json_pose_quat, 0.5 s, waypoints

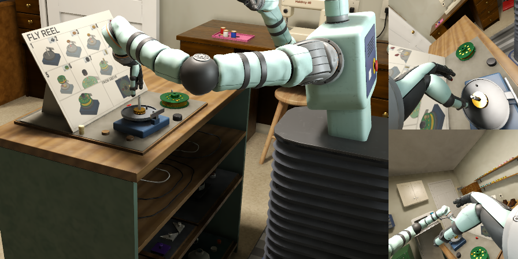R 383 -82 332, -33 93 -14, 85 36 40, 81, tips 13 -10 103, 18 89 104, 3 90 105. L 563 292 116, -8 4 -100, -33 94 6, 63, tips 13 -3 105, 20 -79 106, 5 -79 105. Camera -154 1488 601, 37 -84 -40, -91 -42 3
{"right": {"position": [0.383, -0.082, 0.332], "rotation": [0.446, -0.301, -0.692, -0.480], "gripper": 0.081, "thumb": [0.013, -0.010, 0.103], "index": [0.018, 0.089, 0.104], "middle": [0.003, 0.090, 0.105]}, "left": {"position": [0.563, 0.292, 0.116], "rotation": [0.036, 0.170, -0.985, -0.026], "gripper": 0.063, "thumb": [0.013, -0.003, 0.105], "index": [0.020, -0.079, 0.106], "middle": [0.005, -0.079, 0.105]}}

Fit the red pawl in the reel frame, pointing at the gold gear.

{"right": {"position": [0.384, -0.082, 0.332], "rotation": [0.446, -0.300, -0.692, -0.481]}, "left": {"position": [0.630, 0.216, 0.060], "rotation": [0.005, 0.080, -0.997, -0.004], "gripper": 0.026, "thumb": [0.013, -0.020, 0.105], "index": [0.020, -0.060, 0.105], "middle": [0.005, -0.060, 0.105]}}
